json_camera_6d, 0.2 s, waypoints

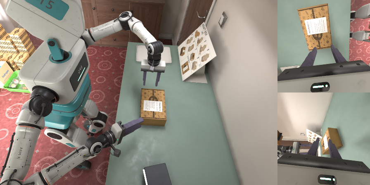R 3 159 859, 75 -26 60, -27 71 65, 40. L 71 -56 1009, -5 62 78, -100 -7 0, 63. Base. Camera 927, 5 -62 -78
{"right": {"position": [0.003, 0.159, 0.859], "rotation": [0.599, 0.650, -0.468, -0.270, 0.714, 0.646], "gripper": 0.040}, "left": {"position": [0.071, -0.056, 1.009], "rotation": [-0.052, 0.778, -0.626, -0.998, -0.070, -0.004], "gripper": 0.063}, "base": [0.000, 0.000, 0.000]}

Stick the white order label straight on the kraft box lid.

{"right": {"position": [0.003, 0.159, 0.858], "rotation": [0.599, 0.650, -0.468, -0.270, 0.714, 0.646], "gripper": 0.040}, "left": {"position": [0.070, -0.105, 1.031], "rotation": [-0.052, 0.784, -0.619, -0.997, -0.074, -0.010], "gripper": 0.066}, "base": [0.000, 0.000, 0.000]}
